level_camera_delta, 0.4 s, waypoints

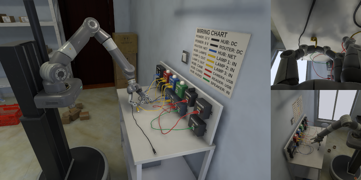R 22 619 968, 28 87 -42, 86 -4 50, 0, tips 0 -12 159, 30 94 177, 0 7 161, -30 107 171. Camera 671, 0 45 89, 100 1 0

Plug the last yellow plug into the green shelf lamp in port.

R504523457500493499500t500509494i500497501m500486491r500500499
